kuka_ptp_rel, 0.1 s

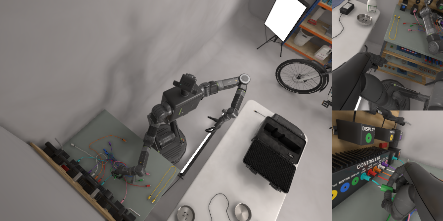R joints 7 15 44 91 -59 -85 102, 198 -709 71, -1 -63 -78, -78 -48 40, 0, tips 17 37 105, 18 59 108, 7 45 62, -10 43 56, -22 42 51. L joints -54 108 47 133 132 -45 16, 235 134 258, -63 -41 -66, -71 65 26, 96, tips 15 12 123, 21 -106 124, 4 -106 125, -13 -107 122, -28 -104 102. Torso joints 395. Base. Camera 539 -696 1720, -35 35 -87, 53 84 13

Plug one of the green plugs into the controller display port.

R: PTP_REL {A1 3.31, A2 2.68, A3 -0.13, A4 -7.79, A5 -1.98, A6 -0.28, A7 4.03}
R: GRIP(0.0)
